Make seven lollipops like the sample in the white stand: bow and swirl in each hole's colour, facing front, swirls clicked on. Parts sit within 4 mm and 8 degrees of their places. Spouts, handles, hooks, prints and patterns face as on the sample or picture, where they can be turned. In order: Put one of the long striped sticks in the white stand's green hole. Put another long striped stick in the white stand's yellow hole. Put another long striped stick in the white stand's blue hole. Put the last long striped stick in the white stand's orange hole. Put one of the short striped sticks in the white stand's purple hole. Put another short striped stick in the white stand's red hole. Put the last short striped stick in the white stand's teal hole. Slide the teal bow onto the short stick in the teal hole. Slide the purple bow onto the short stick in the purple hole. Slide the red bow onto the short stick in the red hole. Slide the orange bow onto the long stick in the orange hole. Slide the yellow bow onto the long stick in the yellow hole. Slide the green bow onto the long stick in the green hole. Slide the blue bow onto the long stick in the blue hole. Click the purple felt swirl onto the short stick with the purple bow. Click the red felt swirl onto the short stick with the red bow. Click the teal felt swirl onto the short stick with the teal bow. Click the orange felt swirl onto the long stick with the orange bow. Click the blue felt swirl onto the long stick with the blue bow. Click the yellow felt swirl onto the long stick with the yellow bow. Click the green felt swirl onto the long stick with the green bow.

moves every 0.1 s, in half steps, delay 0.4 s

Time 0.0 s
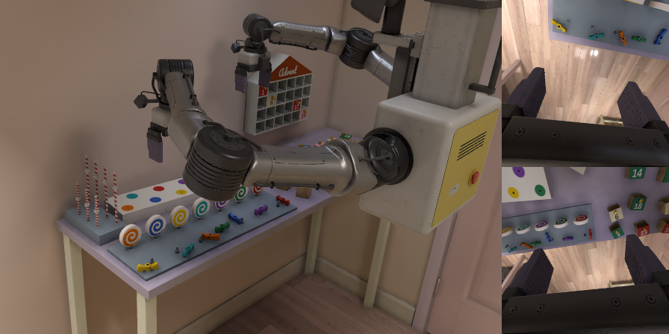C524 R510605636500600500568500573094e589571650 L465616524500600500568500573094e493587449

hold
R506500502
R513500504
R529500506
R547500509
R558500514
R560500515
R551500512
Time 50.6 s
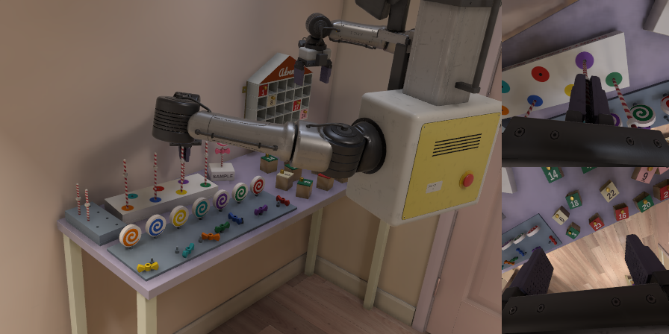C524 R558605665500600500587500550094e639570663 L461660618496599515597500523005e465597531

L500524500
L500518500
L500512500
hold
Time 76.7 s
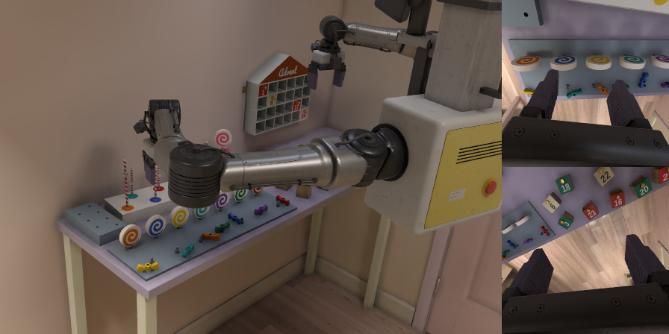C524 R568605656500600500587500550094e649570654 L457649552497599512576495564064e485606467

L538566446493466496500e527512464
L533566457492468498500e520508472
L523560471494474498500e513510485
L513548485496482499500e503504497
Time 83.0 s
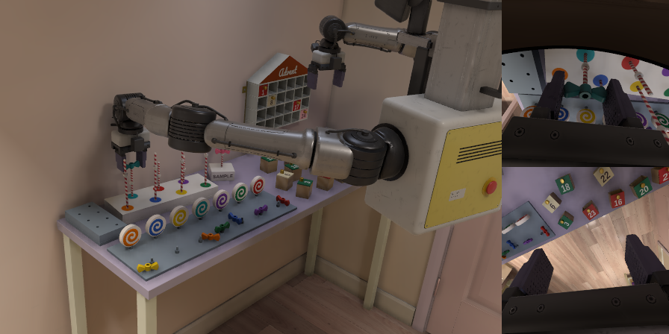C524 R568605656500600500587500550094e649570654 L426658589499600500576500565051e475600525

L499534502
L500520500
L499510498
hold
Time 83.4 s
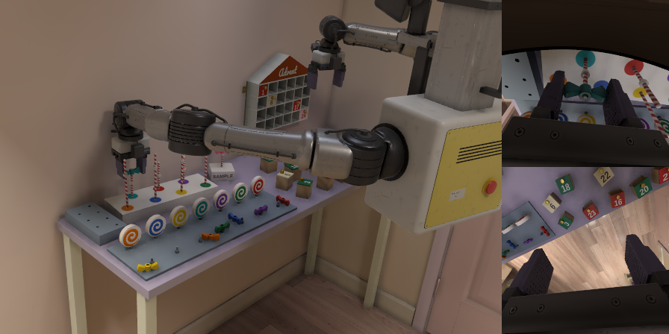C524 R568605656500600500587500550094e649570654 L426664589499600500576500565051e475604525

L500500500
hold
L500500500500500500513
hold
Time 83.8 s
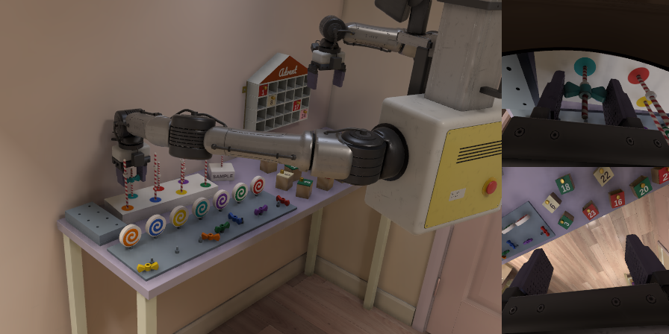C524 R568605656500600500587500550094e649570654 L426668589499600501576500565051e475605525

hold
hold
hold
hold
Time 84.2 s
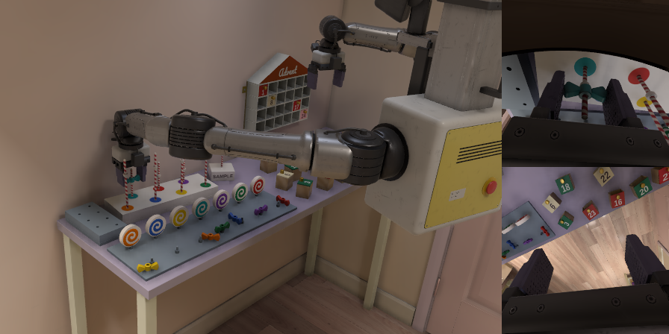C524 R568605656500600500587500550094e649570654 L426668589499600501576500565051e475605525

L500498500
L500488500
L500472500
L500456500
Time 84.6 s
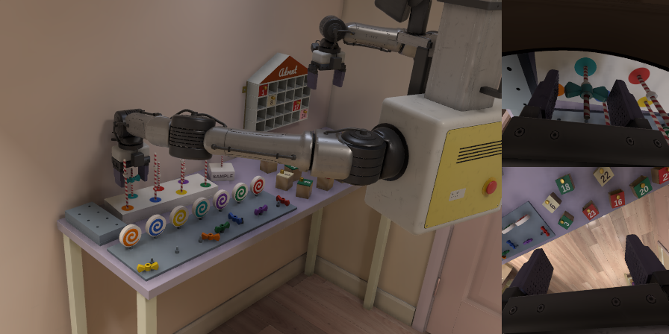C524 R568605656500600500587500550094e649570654 L426668589499600501576500565064e475605525

L500448500e499474496
L500450500e501470496
L502454501500502500463
L506444500500512500500
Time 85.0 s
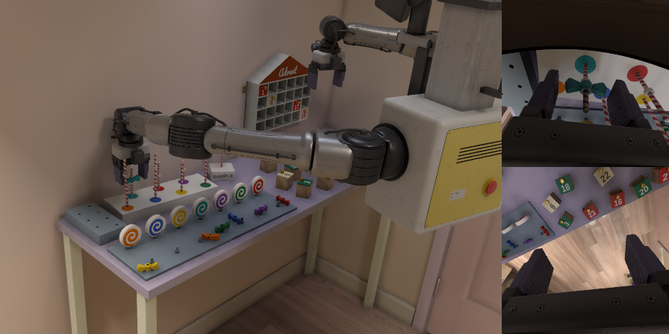C524 R568605656500600500587500550094e649570654 L426664589499600501576500566064e475603524

L513430499500524500500
L525430499498530499500
L540438497498534499500
L555454497500536500500
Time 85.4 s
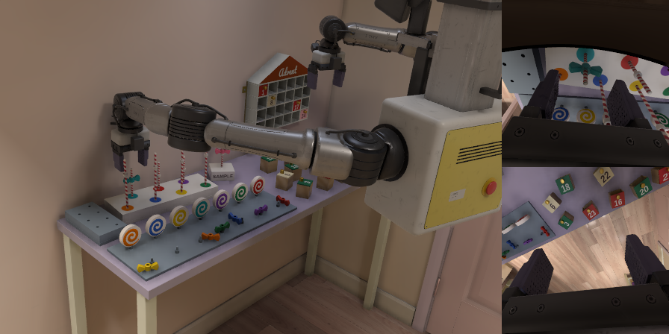C524 R568605656500600500587500550094e649570654 L426653589499600501577500564064e475597523

L565470497500536500500
L574486496498536499500e499490465
L582496496498536499500e499494466
L588506497501536498500e498502468
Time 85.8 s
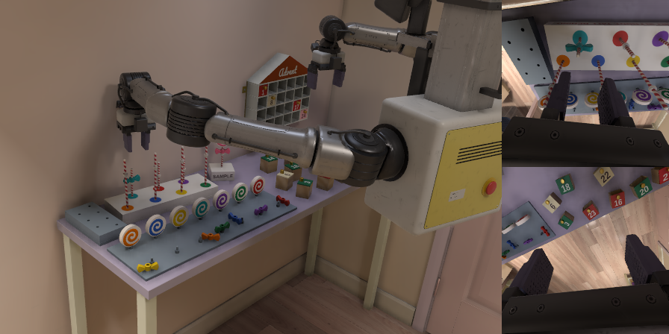C524 R568605656500600500587500550094e649570654 L433639589499600501590500545028e475592517

L592516496501536498500e499504473
L597526494498536499500
L601532495498536499500
L601536497501534498500
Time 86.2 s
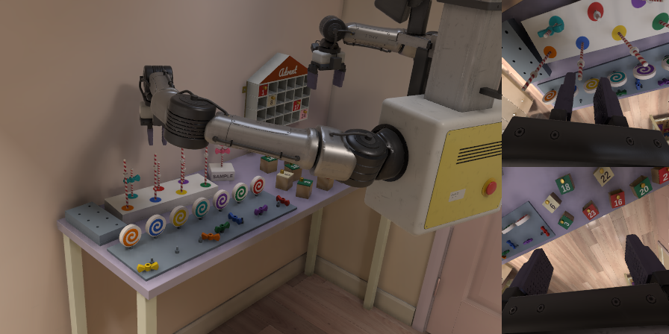C524 R568605656500600500587500550094e649570654 L450636588499600501598501519027e475591509

L599538496501534498500
L599542494499534498500
L601544495499532498500e500502516
L599546496500532500500
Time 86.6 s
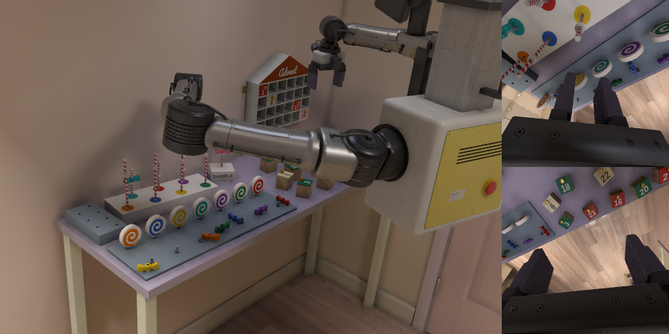C524 R568605656500600500587500550094e649570654 L471641588499600501600501491027e475593506

L595546495500534500500
L593550495499534498500
L590554496499534498500
L584560496500534500500
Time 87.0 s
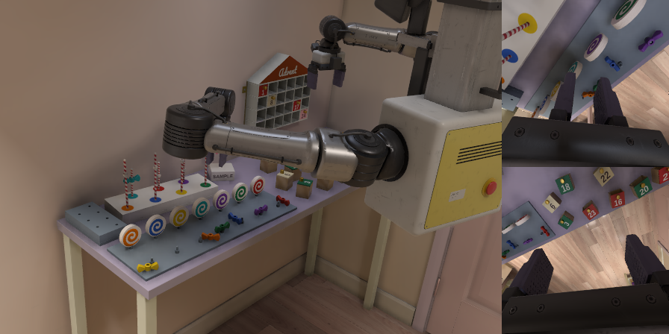C524 R568605656500600500587500550094e649570654 L492650587499600500594501467027e474594509

L571562497500532500500e505518551
L549558497501524498500e504516538
L527548499501516498500
L511530499500508500500
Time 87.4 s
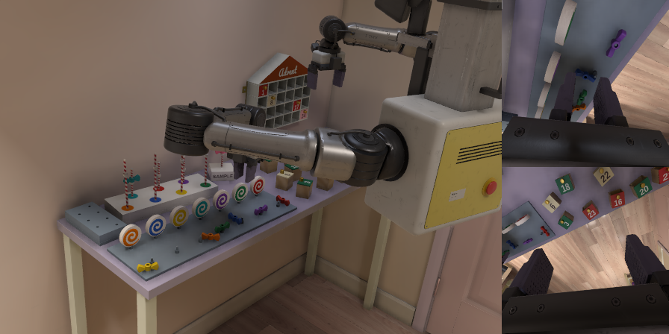C524 R568605656500600500587500550094e649570654 L512662587500600500583500444027e474598518

L502514501
hold
hold
hold
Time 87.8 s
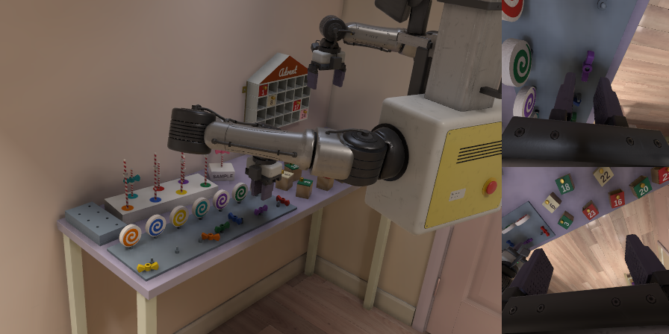C524 R568605656500600500587500550094e649570654 L522673586500600500572500431027e475602525

hold
L500508500
L500518500500502500500
L501532498
L500540500
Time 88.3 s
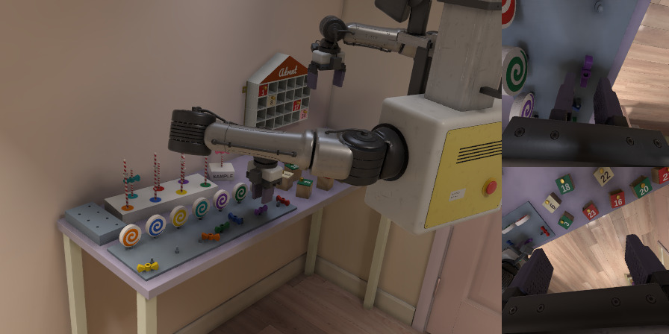C524 R568605656500600500587500550094e649570654 L522674586500600500572500431027e475602525

L500534500
L500522500
L500510500
hold
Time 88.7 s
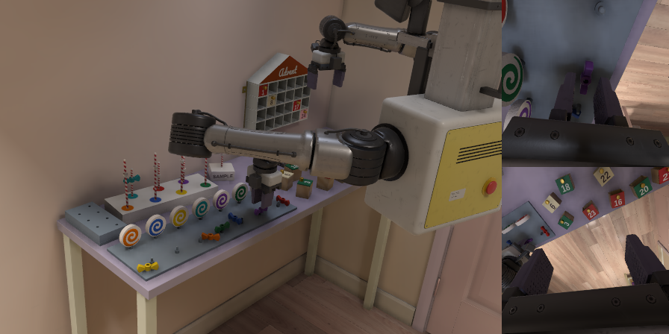C524 R568605656500600500587500550094e649570654 L522681586500600500572500430027e475605526

L500500500
L500500500500500500484
hold
hold
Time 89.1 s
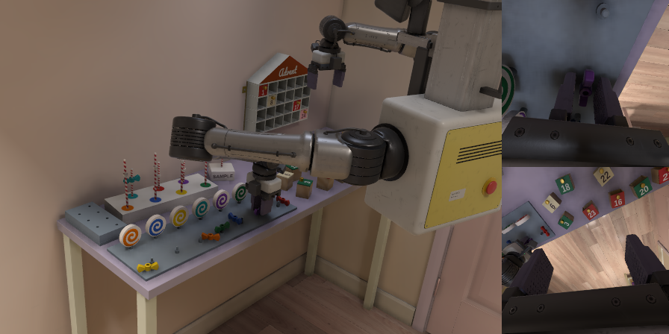C524 R568605656500600500587500550094e649570654 L522684586500600500572500430027e475607526

hold
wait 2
L500496500500500500496
L500490500
L500478500
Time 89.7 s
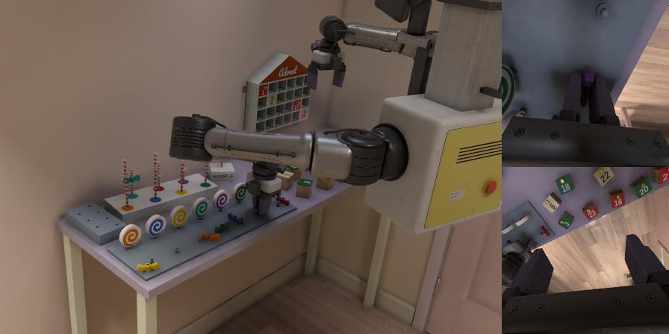C524 R568605656500600500587500550094e649570654 L522684586500600500572500430014e475607526

L500466500
L493454504
L478444511
L461434522500502500500e498466483
L444430530e500462485
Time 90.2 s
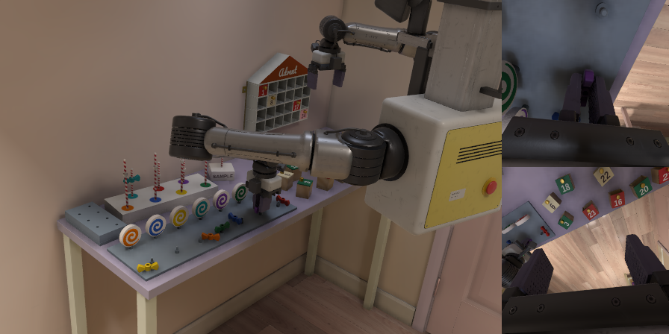C524 R568605656500600500587500550094e649570654 L522680586500600500572500430014e475605525

L434428538500502500500
L429432540
L427436540500502500500
L426436542
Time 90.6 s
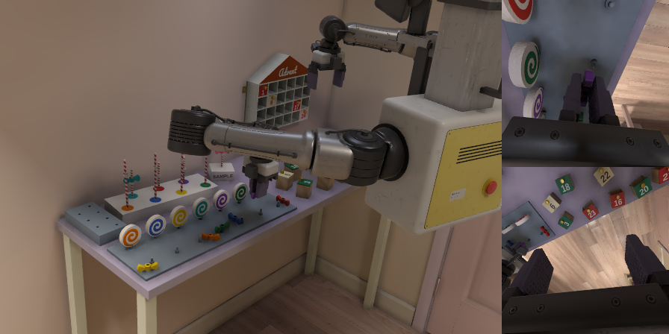C524 R568605656500600500587500550094e649570654 L516667590500600500571500429014e475598522

L424436543499502502500
L424440543499504502500e507474519
L421444545
L419448546502502501500
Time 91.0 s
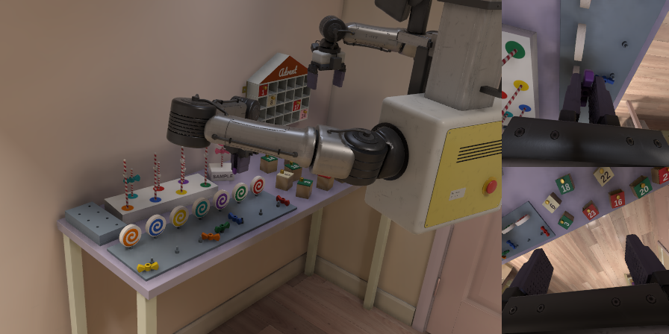C524 R568605656500600500587500550094e649570654 L500652598500600500570500429014e475593521

L416460547502502501500
L412476548501504502500
L419510544499504502500e513504551
L435550538499504502500
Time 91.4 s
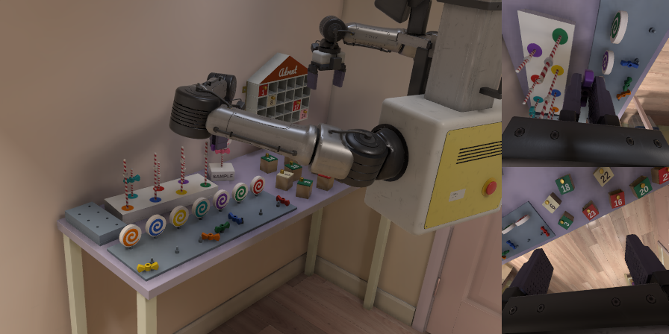C524 R568605656500600500587500550094e649570654 L483640607500600500569500427014e477589527

L456574525
L478578511
L493560502
L498538499
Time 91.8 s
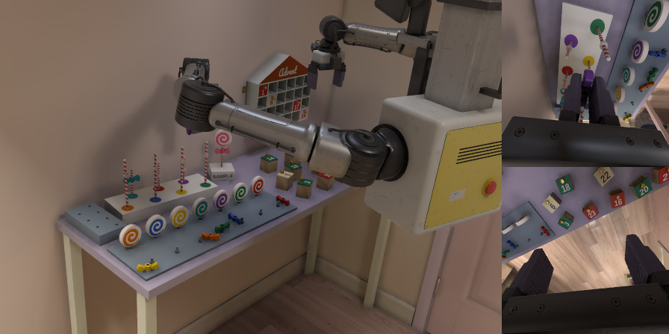C524 R568605656500600500587500550094e649570654 L465637616500600500566500425014e479590537

L500518500
L500508500500502500500
hold
L500500500500500500500
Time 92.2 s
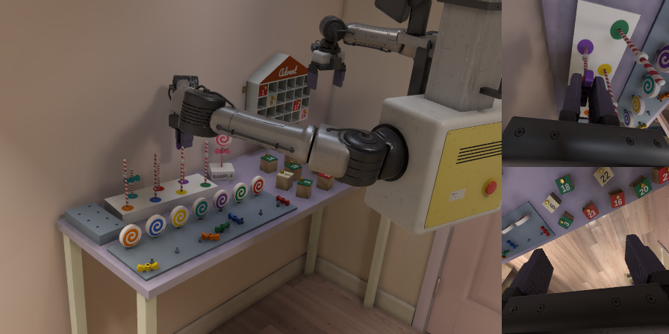C524 R568605656500600500587500550094e649570654 L460651619499600500566500425014e479596540

hold
hold
L502510501
L502520501
